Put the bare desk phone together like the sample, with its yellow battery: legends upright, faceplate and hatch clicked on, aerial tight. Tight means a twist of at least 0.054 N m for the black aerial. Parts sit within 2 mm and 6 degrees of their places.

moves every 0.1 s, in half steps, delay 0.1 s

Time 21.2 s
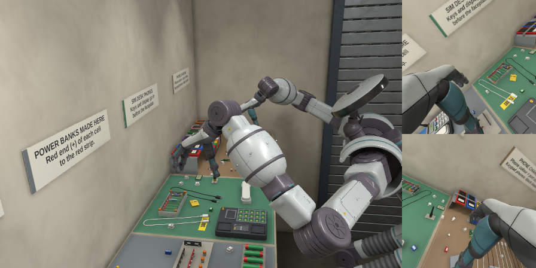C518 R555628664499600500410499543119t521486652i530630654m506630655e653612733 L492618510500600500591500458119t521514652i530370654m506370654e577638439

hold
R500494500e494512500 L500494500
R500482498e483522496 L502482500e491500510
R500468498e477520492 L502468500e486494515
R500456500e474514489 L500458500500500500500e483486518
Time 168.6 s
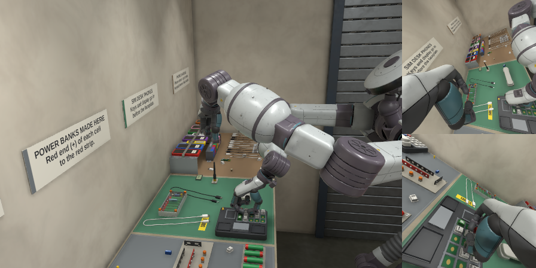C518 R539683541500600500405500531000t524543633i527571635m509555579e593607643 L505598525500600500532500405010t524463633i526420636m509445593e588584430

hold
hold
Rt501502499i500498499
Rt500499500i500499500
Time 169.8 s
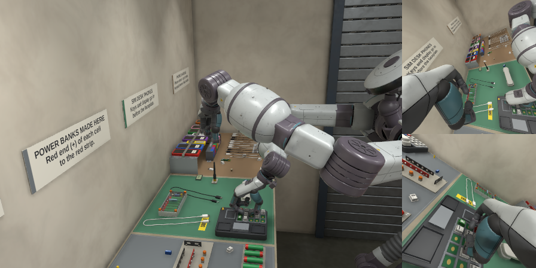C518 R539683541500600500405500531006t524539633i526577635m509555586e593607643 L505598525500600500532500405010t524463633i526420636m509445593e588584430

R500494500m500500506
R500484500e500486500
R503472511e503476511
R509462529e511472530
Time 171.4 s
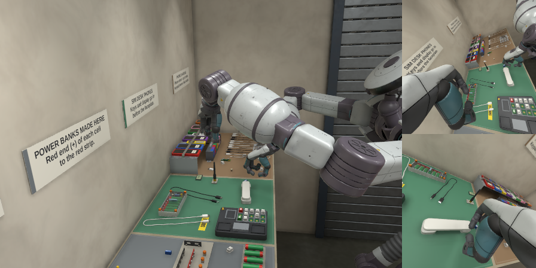C518 R562671607499600499425500566006t524539633i526577635m509554593e629599693 L506598525500600500532500405010t524463633i526420636m509445593e588584430

R541506624503566497500e551504537
R537502625503566497500e551472533
R540514623503568497500e549460529
R539520619504568499500e549478529
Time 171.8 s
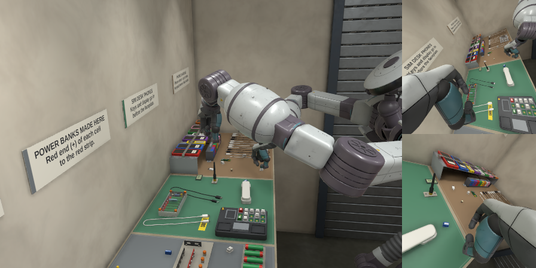C518 R571672634500600499466501594006t524539633i526577635m509554593e641598702 L505598525500600500532500405010t524463633i526420636m509445593e588584430

R536530612504562499500e547508528
R531536598502554499500e543522525
R524534578502542499500
R515528555502530499500
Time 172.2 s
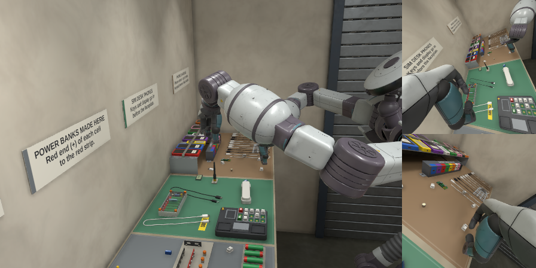C518 R579678657499600499511501599006t524539633i526577635m509554593e653597709 L505598525500600500532500405010t524463633i526420636m509445593e588584430

R511522532502518499500
hold
hold
R500500500
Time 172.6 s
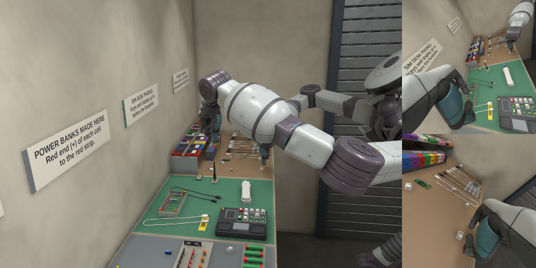C518 R582682666500600500526500597006t524539633i526577635m509554593e656600711 L506598525500600500532500405010t524463633i526420636m509445593e588584430

hold
R493510502t500498500i500502500
R481526503500502500500
R478534505
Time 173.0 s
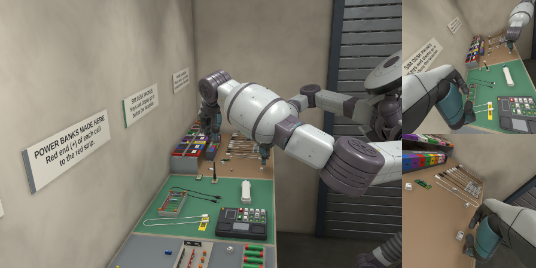C518 R581684666500600500526500597007t524539633i526578635m509554593e655601710 L506598525500600500532500405010t524463633i526420636m509445593e588584430

R487530503
R496524501e493504496
R500516500
R500508498
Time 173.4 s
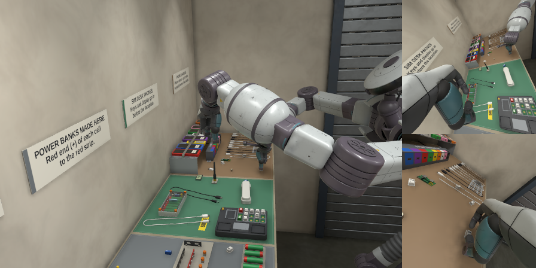C518 R578690666500600500527500596009t524538633i526579635m509555593e653603709 L505598525500600500532500405010t524463633i526420636m509445593e588584430

hold
hold
R500500500
hold
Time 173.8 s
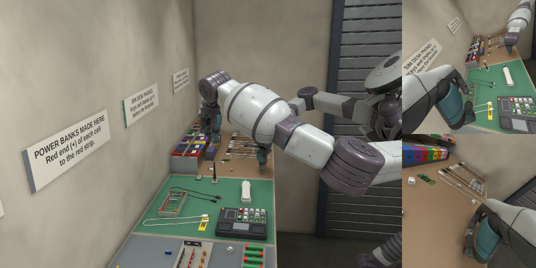C518 R578691666500600500527500596009t524538633i526579635m509555593e652603709 L505598525500600500532500405010t524463633i526420636m509445593e588584430

Rt500504500i500497500
Rt500506500i500495500
hold
Ri501495500
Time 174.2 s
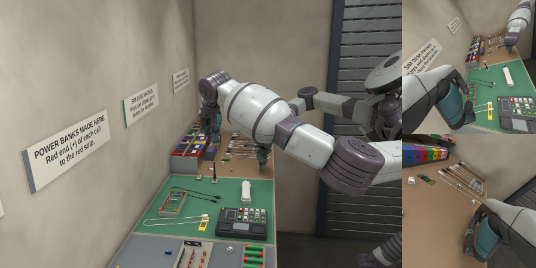C518 R578691666500600500527500596004t524541633i526576636m509554593e653603709 L506598525500600500532500405010t524463633i526420636m509445593e588584430

Rt500499499i500498499
Rt501502498i501496498m500500497
Rm500499496
Rt501505498i501496498
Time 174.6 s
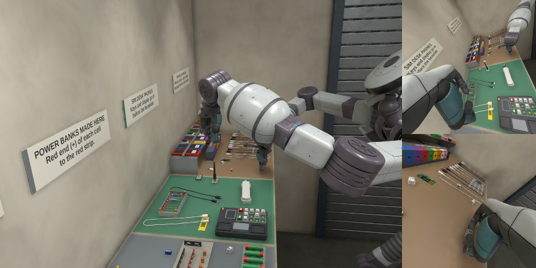C518 R578691666500600500527500596004t524540633i527575636m509555591e653603709 L505598525500600500532500405010t524463633i526420636m509445593e588584430

Rm500500496
Rm500500496
Rm500500496
R500494500m500500496
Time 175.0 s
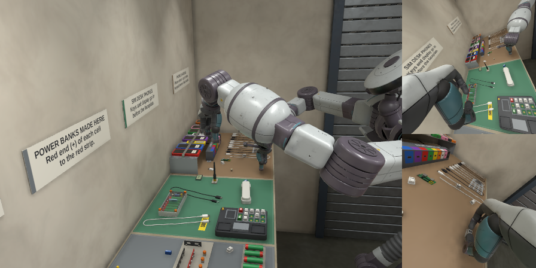C518 R578691666500600500527500596004t524540633i527575636m509554586e653603709 L505598525500600500532500405010t524463633i526420636m509445593e588584430

R500482500
R498468491500494500500m500500496
R494456476500482500500
R486452449500464498500m500501497e485472492
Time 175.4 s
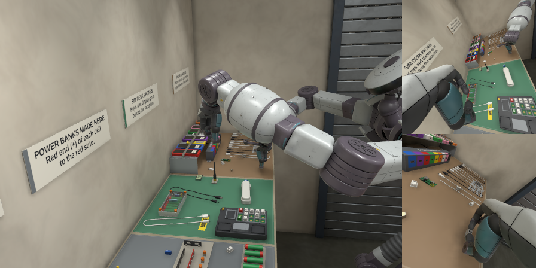C518 R578684664500600500521500598004t524540633i527575636m509554581e653601709 L505598525500600500532500405010t524463633i526420636m509445593e588584430

R479454419500444498500e476466488
R473460401500432500500e468470480
R472468398498428500500m500501499e473474483
R474480399498428500500e473480483
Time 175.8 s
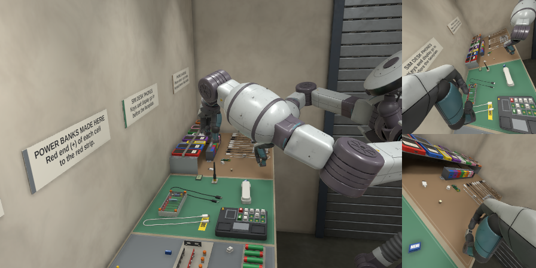C518 R573676647500600501480499598004t524540633i527575636m509555580e648595706 L505597525500600500532500405010t524463633i526420636m509445593e588584430

R476490399498428501500e475486484
R474494399498428501500e475486484
R474496399498428501500e475488484
R474498399496428499500e477492484
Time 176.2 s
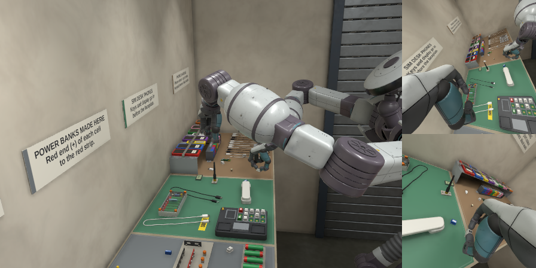C518 R567674625500600501432499573005t524540633i527575636m509556579e641591702 L506598525500600500532500405010t524463633i526420636m509445593e588584430

R474500397496426499500e475496484
R474502399496426501500e477500484
R474502399496428501500e474500481
R471502400496428501500e472500479
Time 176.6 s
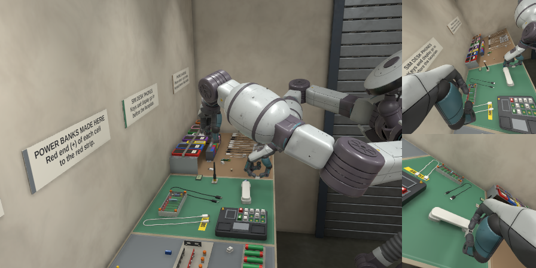C518 R561674603501600502404500527005t524540633i527575636m509556579e635589697 L506598525500600500532500405010t524463633i526420636m509445593e588584430

R472502398496428501500e469498476
R474502399496428501500e466498471
R474500399496428501500e461496466
R472500398494428499500e455494456
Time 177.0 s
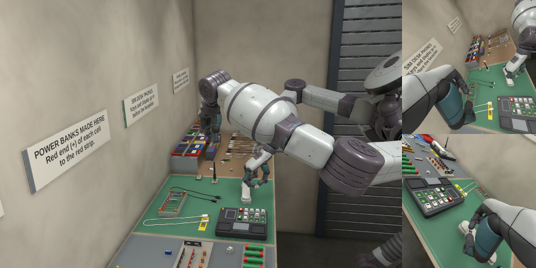C518 R555674581500600502404501473005t524540633i527575636m509556579e627588690 L505598525500600500532500405010t524463633i526420636m509445593e588584430

R472502398494428499500e449490446
R473504403496432499500e447486438 Le502498499
R475506411496438499500e449482432
R475508418496442499500e450500434 Le498506501
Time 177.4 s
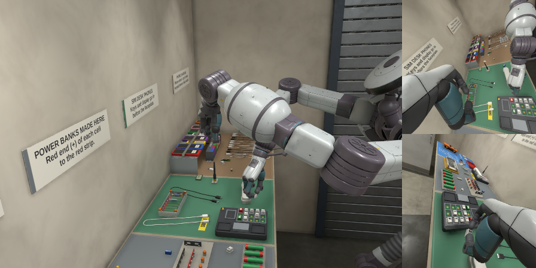C518 R550674559501600502431502428005t524540633i527575636m509556579e615585677 L506598525500600500532500405010t524463633i526420636m509445593e588583430

R472510421496444501500e451530438
R479526427498448500500
R482516440496458499500
R492516459496470499500
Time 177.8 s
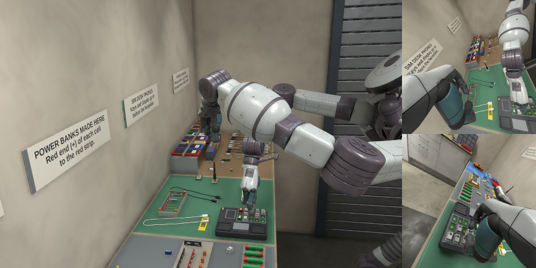C518 R545677542500600501465501406005t524540633i527575636m509556579e604589663 L505597525500600500532500405010t524463633i526420636m509445593e588583430

R495506480498486501500
hold
hold
R500500500
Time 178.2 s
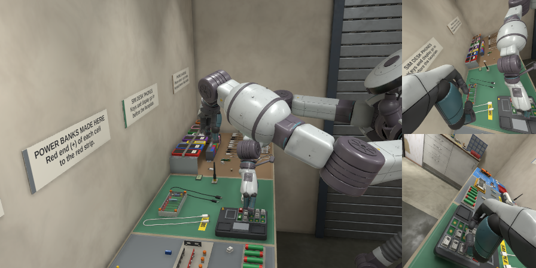C518 R544678539500600500474500403005t524540633i527575636m509556579e601597659 L506598525500600500532500405010t524463633i526420636m509445593e588583430

R498502500502500500500
R500512500513498499500
R502518500523498498500e481466458
R502518500519500499500e484470463
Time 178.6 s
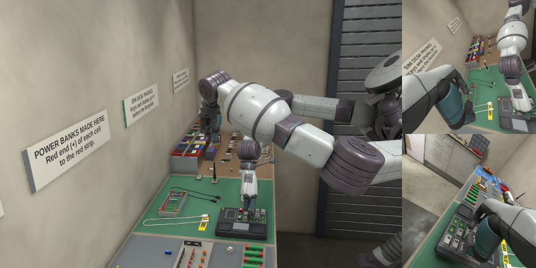C518 R544680539501600506475506403005t524540633i527575636m509556579e600596658 L505598525500600500532500405010t524463633i526420636m509445593e588583430

R500512500
R498508501
R500510502
hold
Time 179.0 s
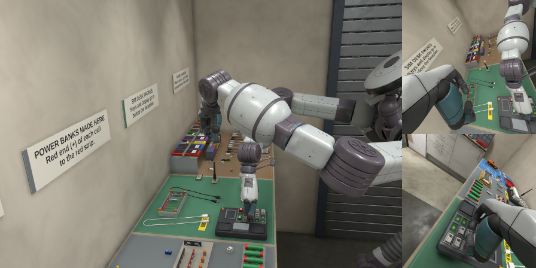C518 R544683539501599512475512404005t524540633i527575636m509556579e598593653 L506598525500600500532500405010t524463633i526420636m509445593e588584430

hold
hold
hold
Rt500504499i500497499
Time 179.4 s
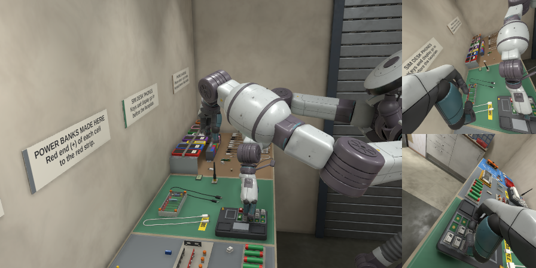C518 R544683539501599512475512404005t524540633i527575636m509556579e598593653 L505598525500600500532500405010t524463633i526420636m509445593e588584430

Rt500501500i500499500
Rt500499500i500501500
hold
Rt500498500i500502500
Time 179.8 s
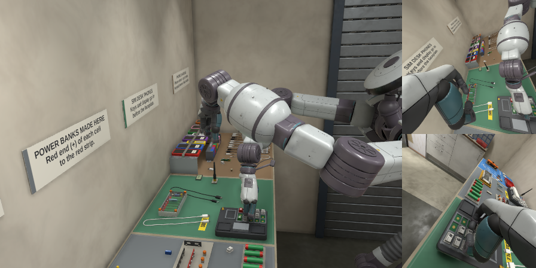C518 R544683539501599512475512404005t524540633i527575636m509556579e598593653 L505598525500600500532500405010t524463633i526420636m509445593e588584430

Rt500498500i500503500m500499505
Rm500498509
Rm500498509
R500498500i499500500m500500507
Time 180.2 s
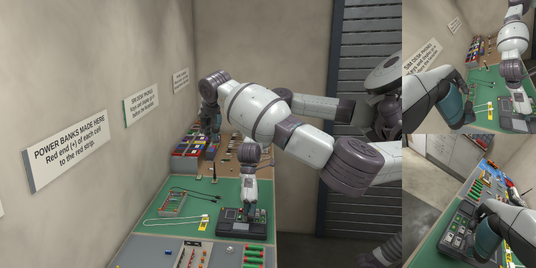C518 R544683539501599512475512404008t524538633i527578636m509554585e598593653 L505598525500600500532500405010t524463633i526420636m509445593e588584430

R500488500m500500505
R499478498m500501504
R491470485500504500500
R479470470498510501500e492480475
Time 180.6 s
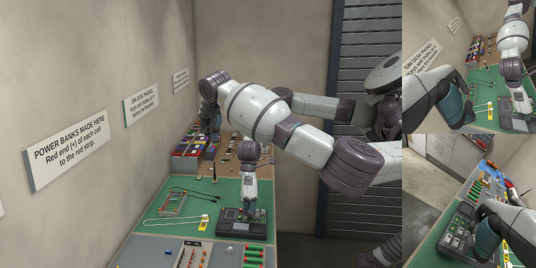C518 R543680539501599512475512404008t524538633i526578636m509554592e598592653 L505598525500600500532500405010t524463633i526420636m509445593e588584430

R463482443496520501500m500500501e481482450
R447496421494528500500e473484425
R440506411493530502500e472490415
R438504410493532504500e475490411
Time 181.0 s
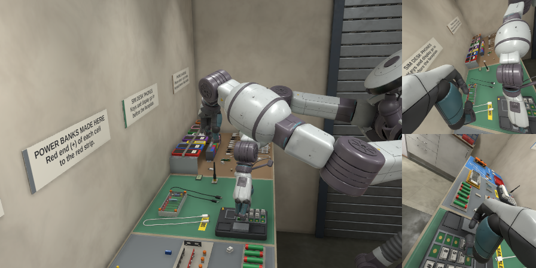C518 R534677525503600508459508409008t524538633i526578636m509554593e594589643 L506598525500600500532500405010t524463633i526420636m509445593e588584430

R440504411493532504500e477490404
R443506414495530505500
R447512421494528507500
R455522433494524507500e489518429
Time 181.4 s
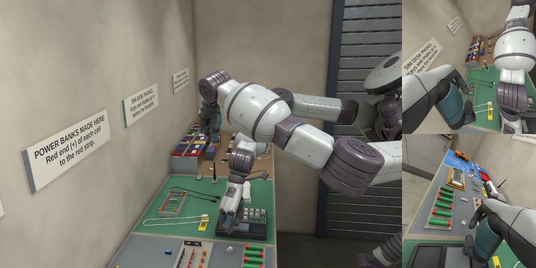C518 R521678506503600503439504421008t524538633i526578636m509554593e589588622 L506598525500600500532500405010t524463633i526420636m509445593e588584430

R467524451497518505500e491540454
R479520468497512503500e494542476
R489512485e497528489
hold
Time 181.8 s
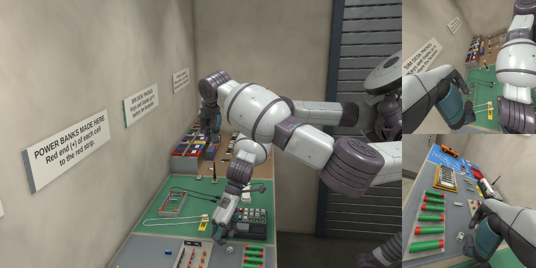C518 R514682496501600500430501428008t524538633i526578636m509554593e586596610 L505598525500600500532500405010t524463633i526420636m509445593e588584430

hold
R502504500500500502500
hold
hold
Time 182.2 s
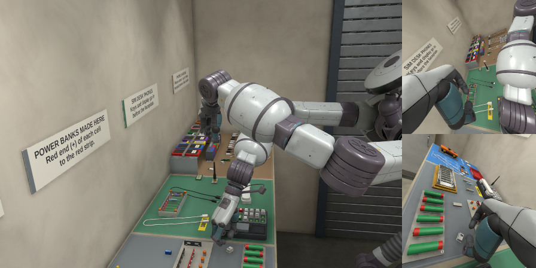C518 R515683496500600500430500428008t524538633i526578636m509554593e586596611 L506598525500600500532500405010t524463633i526420636m509445593e588584430

R511514499i500501500e499518506
R521526497500502500500e499538514
R517532496e499546512
R504526499e499536504
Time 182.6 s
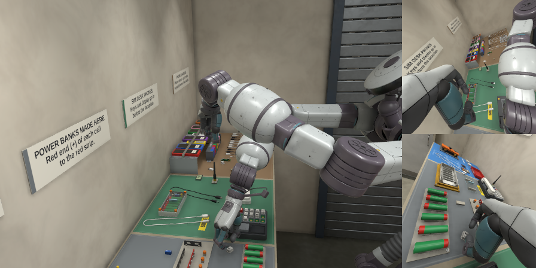C518 R517687496500600500429500429009t524538633i526579636m509554593e586602612 L506598525500600500532500405010t524463633i526420636m509445593e588584430

R500522500e500534502
R500514500e500530506
R500508500
hold
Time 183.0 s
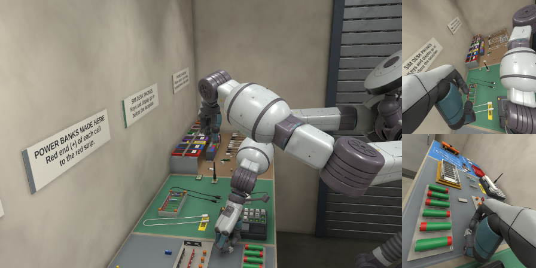C518 R517691496500600500429500429009t524538633i526579636m509554593e586608613 L505598525500600500532500405010t524463633i526420636m509445593e588584430

R500498498
hold
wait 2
Rt500504500i501496500
Rt500505500i501494500
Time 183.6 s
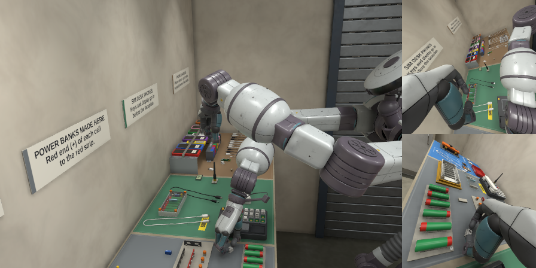C518 R517691496500600500429500429009t524538633i526579636m509554593e586608613 L505598525500600500532500405010t524463633i526420636m509445593e588584430

hold
Rt500503500i500494500
Rt500500499i500498498m500500499
Rt501503498i501496497m500500496
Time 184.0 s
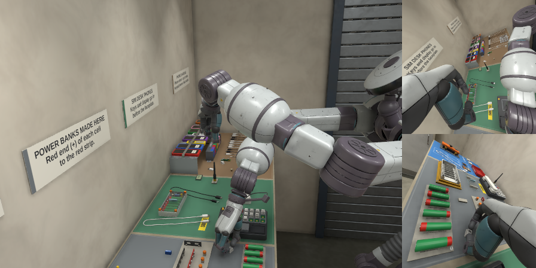C518 R517690496500600500430500429004t524541634i527575637m509554593e586608613 L506598525500600500532500405010t524463633i526420636m509445593e588584430

Rt501504497
Rt501505497i501495498m500500496
Rm500500496
Rm500500496
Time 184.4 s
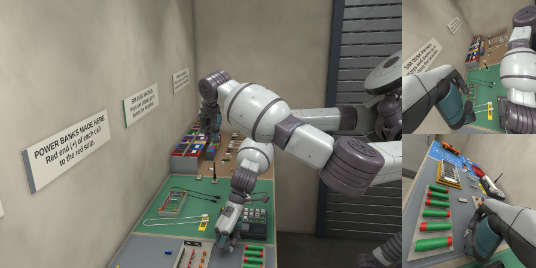C518 R517690496500600500430500429004t524540633i527574636m509555589e586608613 L505598525500600500532500405010t524463633i526420636m509445593e588584430

Rm500500496
R500494500
R500482500m500500496e500504502
R507468506500498500500e503512521
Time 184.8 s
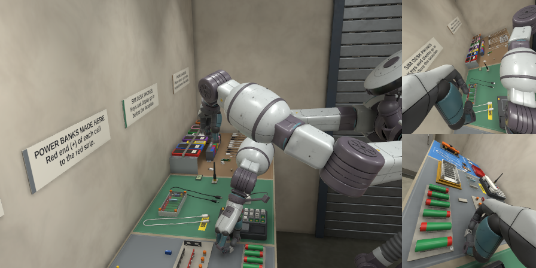C518 R517690496500600500430500429004t524540633i527574636m509555584e586608613 L505598525500600500532500405010t524463633i526420636m509445593e588584430

R516460518500494500500t500505498m500500496e505504538
R533454541500486500500e506486557
R554448565500476500500m500501498e515472588
R569456581500472498500e523478607
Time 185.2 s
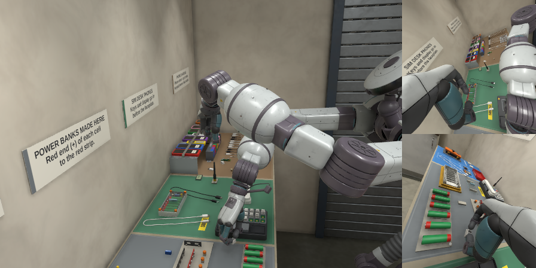C518 R523680502499600500435500424004t524540633i527574636m509555580e588606627 L505598525500600500532500405010t524463633i526420636m509445593e588584430

R575468587500468498500e529488608
R579482590500468498500e534498605
R579490590499468496500e540504605
R574504584499468496500e540514595
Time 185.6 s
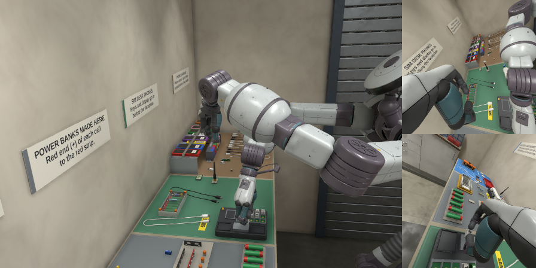C518 R537674518498600500452499412005t524540633i527574636m509556579e594604645 L506597525500600500532500405010t524463633i526420636m509445593e588584430

R566514576501472496500e538518579
R553520561501478496500e531520557
R537516542501484496500
R523512524500490498500
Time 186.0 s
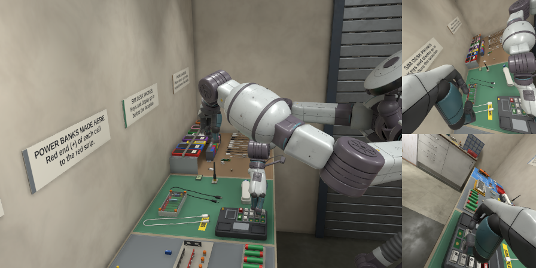C518 R553676535499600500472499404005t524540633i527574636m509556579e603608664 L506597525500600500532500405010t524463633i526420636m509445593e588584430

R512510511
R501502502
hold
R500500500500500498500
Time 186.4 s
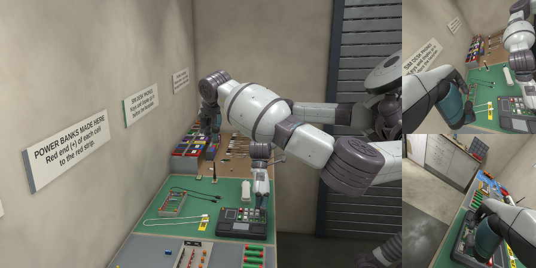C518 R555678537499600500475500403005t524540633i527574636m509556579e604609665 L505598525500600500532500405010t524463633i526420636m509445593e588584430

hold
hold
R499512498513502497500
R497524495524506494500
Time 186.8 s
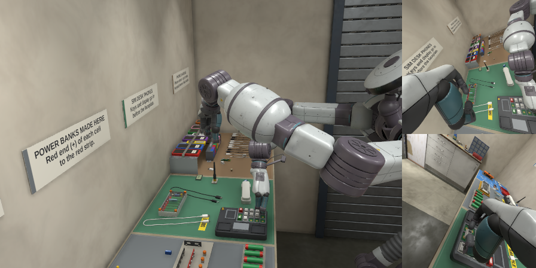C518 R555678537500600500475500403005t524540633i527574636m509556579e604609665 L505598525500600500532500405010t524463633i526420636m509445593e588584430

R498522493519504497500
R499514498
R500510502
R501508502
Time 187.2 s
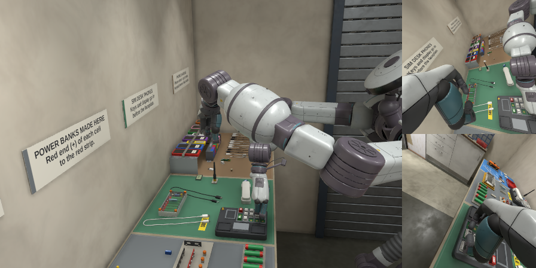C518 R555682537503599512473512405005t524540633i527574636m509556579e600607659 L505598525500600500532500405010t524463633i526420636m509445593e588584430

hold
hold
hold
hold
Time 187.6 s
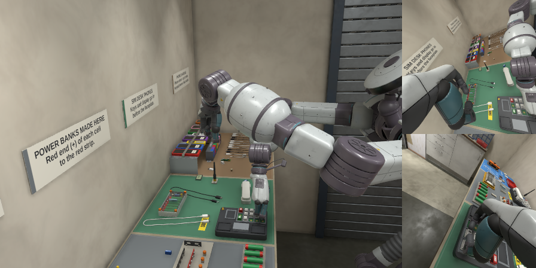C518 R555683537503599512473512405005t524540633i527574636m509556579e600607659 L505598525500600500532500405010t524463633i526420636m509445593e588584430

Rt501504499i500496498
Rt500501500i500499500
Rt500499500i500501500
hold
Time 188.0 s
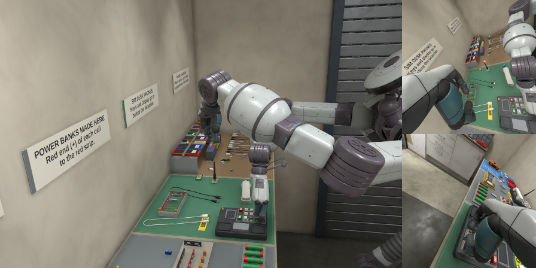C518 R555683537503599512473512405005t524540634i527574636m509556579e600607659 L506598525500600500532500405010t524463633i526420636m509445593e588584430

Rt500498500i500502500
Rt500497500i499504500m500499505
Rt500499500m500500507
Rm500500507
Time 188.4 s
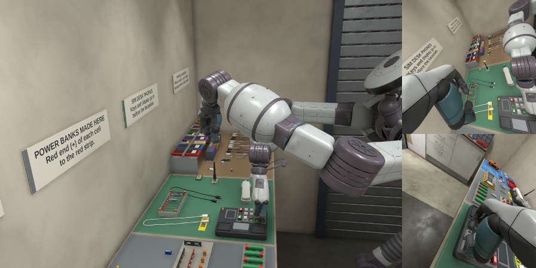C518 R555683537503599512473512405008t524538633i526577636m509555582e600607659 L505598525500600500532500405010t524463633i526420636m509445593e588584430

Rm500500507
Ri500500499m500499506
R500498500m500499505
R500488500t501500500m500500503e499486498
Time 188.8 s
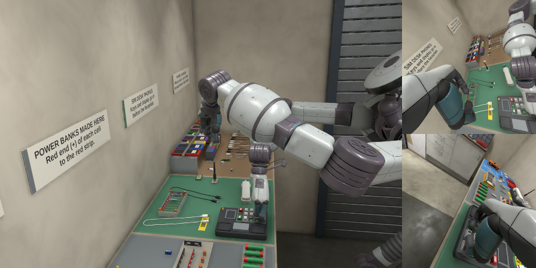C518 R555683537503599512473512405008t523538633i526579635m509554590e600607659 L505598525500600500532500405010t524463633i526420636m509445593e588584430

R500476500
R500462500m500500501
R498456500
R500470500
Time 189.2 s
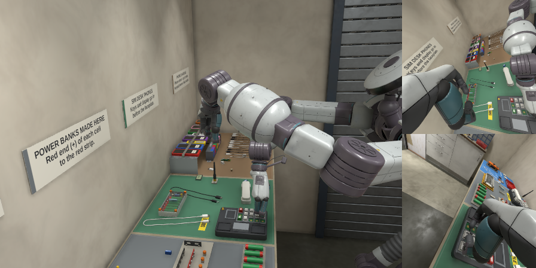C518 R555678537503599512473512405008t524538633i526579635m509554592e601604659 L505598525500600500532500405010t524463633i526420636m509445593e588584430

hold
hold
R498500500
hold
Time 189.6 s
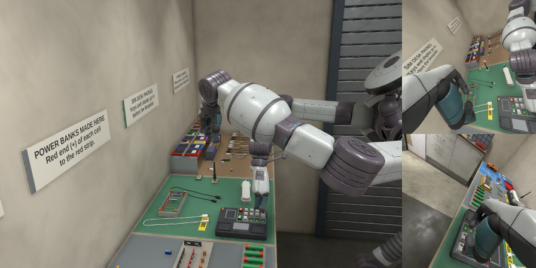C518 R555675537503599512473512405008t524538633i526579635m509554593e601602659 L505598525500600500532500405010t524463633i526420636m509445593e588584430

hold
R485494527500512500500t500496500i500504500
R467490560498524501500t500493500i499507500e525484541
R448484592496534501500t500489502i499510500e538482561
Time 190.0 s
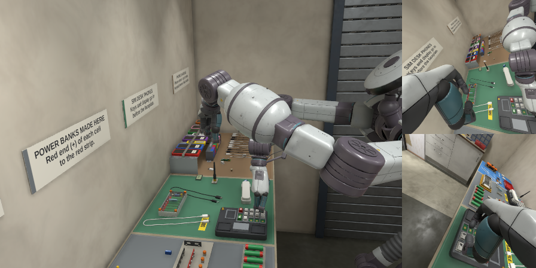C518 R554674539503599512470512406009t524537633i526579635m509554593e601602661 L505598525500600500532500405010t524463633i526420636m509445593e588584430

R438482610496540501500t500491500i499508500e546490571
R433482619495544503500i499505500e552492573
R431480619495546503500e550488564
R430476617497546505500e545484552
